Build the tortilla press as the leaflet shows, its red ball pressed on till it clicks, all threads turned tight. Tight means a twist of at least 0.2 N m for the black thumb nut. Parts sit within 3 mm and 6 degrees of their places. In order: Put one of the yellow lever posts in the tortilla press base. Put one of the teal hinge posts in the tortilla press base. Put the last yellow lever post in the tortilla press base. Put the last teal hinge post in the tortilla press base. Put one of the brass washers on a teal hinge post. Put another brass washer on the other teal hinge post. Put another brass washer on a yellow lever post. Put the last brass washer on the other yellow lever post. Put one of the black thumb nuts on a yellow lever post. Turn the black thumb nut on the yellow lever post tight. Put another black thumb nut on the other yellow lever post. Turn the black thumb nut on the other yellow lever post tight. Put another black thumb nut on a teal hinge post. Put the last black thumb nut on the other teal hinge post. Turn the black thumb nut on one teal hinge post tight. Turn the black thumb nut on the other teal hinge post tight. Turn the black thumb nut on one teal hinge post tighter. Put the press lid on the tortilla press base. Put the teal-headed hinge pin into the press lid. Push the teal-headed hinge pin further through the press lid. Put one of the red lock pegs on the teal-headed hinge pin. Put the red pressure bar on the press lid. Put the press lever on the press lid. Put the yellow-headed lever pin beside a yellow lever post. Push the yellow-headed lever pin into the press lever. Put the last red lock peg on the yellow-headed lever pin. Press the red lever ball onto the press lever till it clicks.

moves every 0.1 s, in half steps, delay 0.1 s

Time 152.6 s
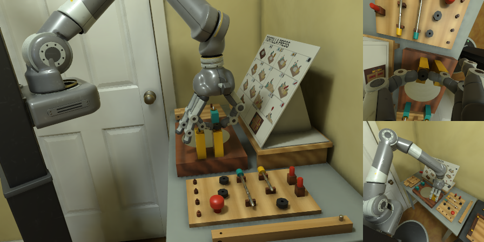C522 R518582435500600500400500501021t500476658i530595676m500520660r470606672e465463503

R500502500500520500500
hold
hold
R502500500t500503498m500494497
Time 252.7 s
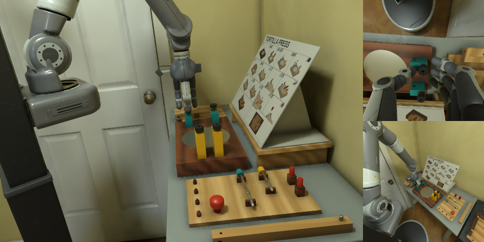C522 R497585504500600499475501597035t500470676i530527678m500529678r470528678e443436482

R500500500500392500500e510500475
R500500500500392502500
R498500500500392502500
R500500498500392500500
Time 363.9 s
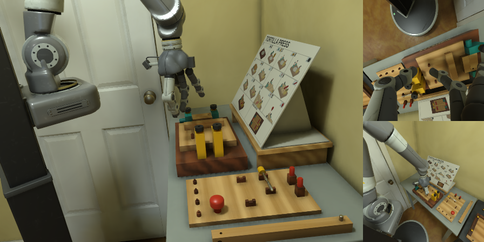C522 R493568449500600495547505588029t500472676i530625657m500525678r470625657e427427464

R529462385502536498500e511504483
R531464385502536498500e525508486
R539468386502536500500
R551478389502534500500
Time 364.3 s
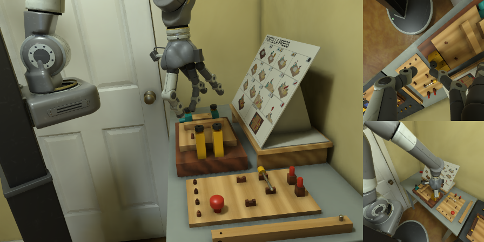C522 R500560424500600498570502572029t500472676i530625657m500525678r470625657e432428460

R564492396502532498500
R579508407502526498500
R590524422502520500500
R600540442500514500500
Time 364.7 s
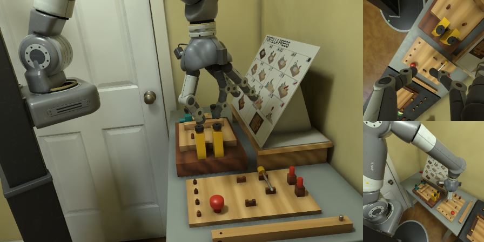C522 R514560405500600500582500557029t500472676i530625657m500525678r470625657e446435456

R605552459500508498500
R606560475
R607564481
R607566487498500496500
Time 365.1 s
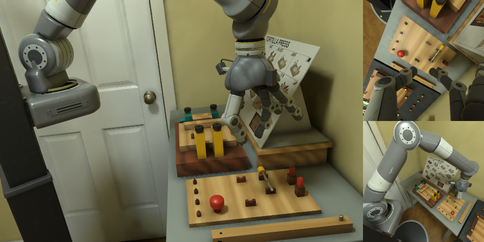C522 R539573395499600501585501553029t500472676i530625657m500525678r470625657e472456447

R603566489
R594564490
R576560492
R544554496
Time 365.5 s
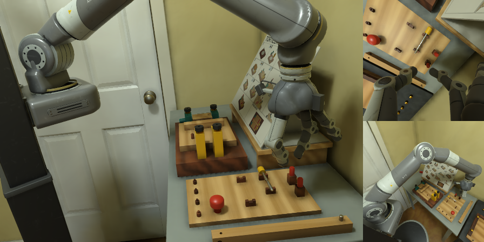C522 R558586392499600500585501552029t500472676i530625657m500525678r470625657e482473443

R516542501
R502522504
R500506504500500498500
hold
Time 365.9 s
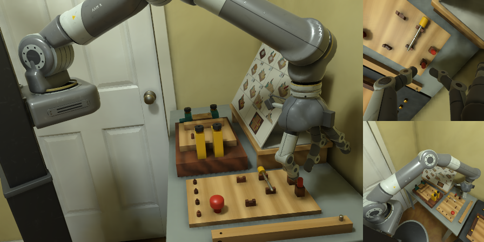C522 R561593392500600500585500552029t500472676i530625657m500525678r470625657e486482440

hold
hold
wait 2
R500512500t500505500m500494500
R500526500e508518503
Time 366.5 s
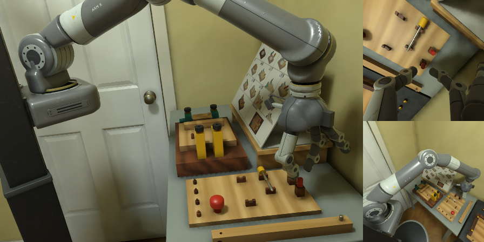C522 R561594392500600500585500552027t500473676i530625657m500524678r470625657e486482440

R500532500t500505500
R500530500t500505500m500494500
R498516500t500505500m500494500
Rt500505500m500494500
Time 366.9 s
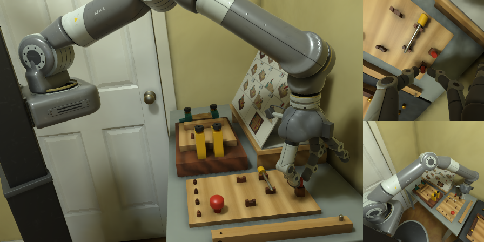C522 R561600392500600500585500552016t500478676i530625657m500517678r470625657e488485440

Rt500505500m500494500
Rt500501499m500498499
R500500500t500504498i500498502m500493496r500498502
Rt500507497i500494505m500487494r500493506
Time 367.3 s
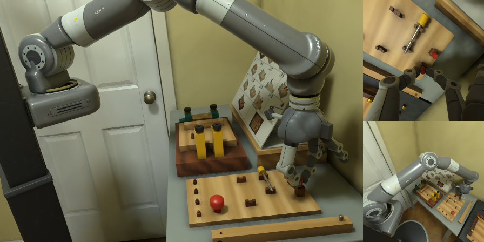C522 R561600392500600500585500552010t500481676i530625657m500514678r470624657e488485440

Rt500510496i500493506m500485493
Ri500493506r500492506
Ri500492506m500486494r500492506
Ri500492506r500492506
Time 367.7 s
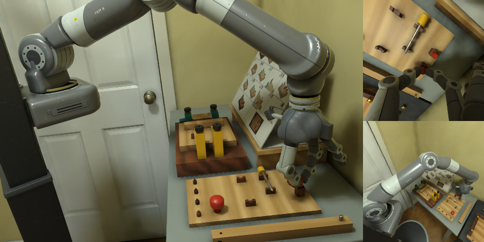C522 R561600392500600500585500552008t500482675i530618663m500513678r470617664e488486440

Ri500492506r500492505
Ri500492505r500492505
R500496500r500492505
R500482500i500497502r500492505
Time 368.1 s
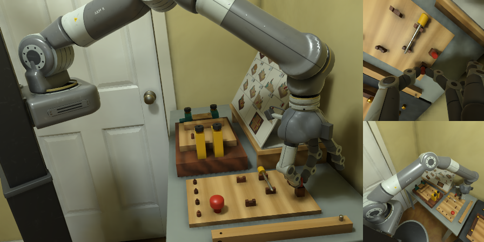C522 R561600392500600500585500552008t500482675i530606671m500513678r470606671e488485440

R498460500i500496502r500492505
R490434503
R480414506
R455408512i500497502r500499500
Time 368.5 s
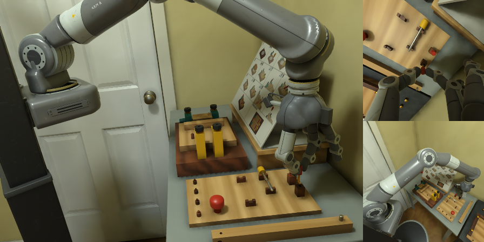C522 R559587393501600500585499552008t500482675i530602673m500513678r470598675e484476442

R429410520i500496502
R416414527500498502500
R413420535500494502500i500499500r500498500
R416432551500486502500i500499500r500497501
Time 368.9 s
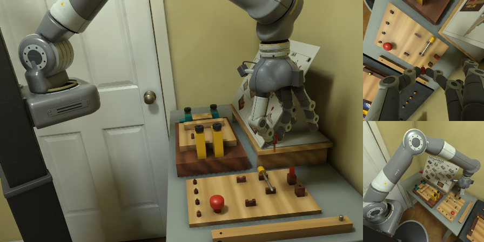C522 R542568398501600500584499554008t500482675i530598675m500513678r470597675e470454449

R422446571500474502500i500498501r500497501e423424542
R433470592500462504500e431440542
R447494609500452504500i500497501e441454535
R459512614500444502500e452468532
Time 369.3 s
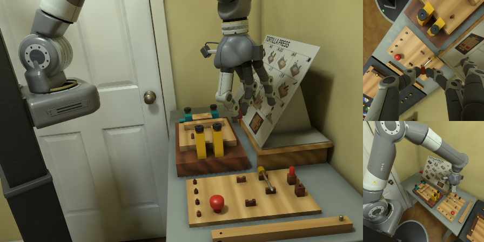C522 R528561418501600500566499575008t500482675i530596676m500513678r470595676e453439458

R466520617500442502500
R468524619500442502500
R470524617500442502500
R470524617502442502500
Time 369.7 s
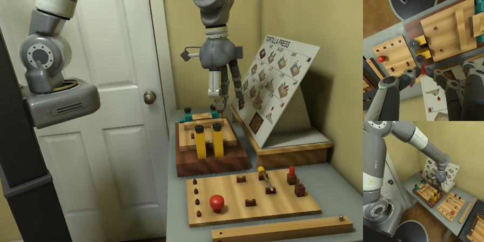C522 R520566444501600500527500596008t500482675i530595676m500513678r470595676e446435464

R472522617502442502500
R474522617500444500500
R476524616500450500500
R486524620502462500500
